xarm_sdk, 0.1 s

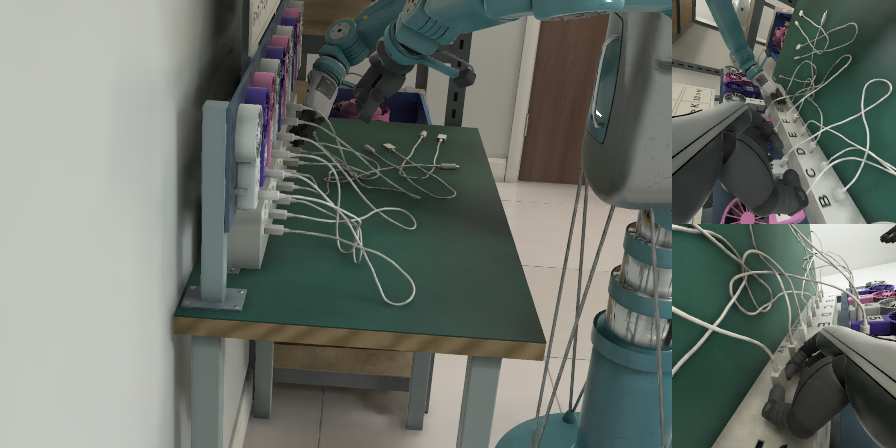R 662 -137 41, 55 12 -82, -20 98 1, 5, tips 21 32 107, 18 60 107, 7 45 62. L 497 191 201, 48 12 -87, -22 97 1, 18, tips 17 -24 106, 17 -70 108, 7 -44 75. Base. Camera 309 1539 605, 14 -91 -39, -98 -18 6
right.set_servo_cartesian([662.4, -137.3, 41.2, 179.4, 34.4, -168.8])
right.set_gripper_position(46)
right.move_thumb(20.5, 32.2, 106.5)
right.move_index(18.2, 59.6, 107.3)
right.move_middle(6.7, 45.3, 62.4)
left.set_servo_cartesian([497.1, 191.0, 201.3, 179.5, 29.8, -167.3])
left.set_gripper_position(157)
left.move_thumb(17.4, -24.2, 106.5)
left.move_index(17.3, -70.0, 107.7)
left.move_middle(6.5, -43.7, 74.7)
base.move(0.0, 0.0, 0.0)

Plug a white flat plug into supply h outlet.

right.set_servo_cartesian([664.9, -138.0, 41.8, 179.4, 34.7, -169.1])
right.set_gripper_position(0)
right.move_thumb(20.0, 38.2, 103.0)
right.move_index(19.2, 53.1, 104.3)
right.move_middle(6.8, 45.3, 62.3)
left.set_servo_cartesian([498.1, 191.2, 200.6, 179.5, 29.7, -167.3])
left.set_gripper_position(155)
left.move_thumb(17.3, -24.0, 106.5)
left.move_index(17.3, -69.9, 107.6)
left.move_middle(6.5, -43.8, 74.8)
